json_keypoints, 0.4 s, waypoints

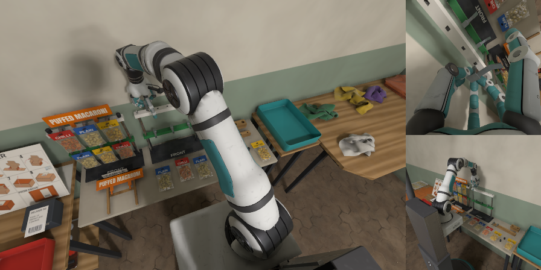R 712 207 419, 16 0 -99, 0 100 0, 12, tips 0 -15 145, 90 -29 145, 6 12 145, -6 12 144, -25 -8 147. Base. Camera 14 163 1007, 57 -20 -79, -33 -94 0
{"arm": {"points": [693.1, 206.8, 537.4, 711.9, 191.1, 418.9, 712.0, 222.8, 418.9], "thumb": [0.0, -15.0, 145.3], "index": [89.5, -29.2, 144.7], "middle": [6.3, 11.6, 144.9], "ring": [-6.2, 11.8, 144.1], "little": [-25.3, -8.1, 147.1]}, "base": [0.0, 0.0, 0.000]}

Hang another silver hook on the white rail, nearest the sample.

{"arm": {"points": [693.2, 206.8, 523.4, 711.9, 180.8, 404.9, 712.0, 233.1, 405.0], "thumb": [0.0, 26.0, 105.4], "index": [91.2, -29.5, 144.0], "middle": [-10.0, -22.4, 113.1], "ring": [8.7, -20.3, 115.3], "little": [-25.0, -7.9, 147.0]}, "base": [-0.3, 0.5, 0.000]}
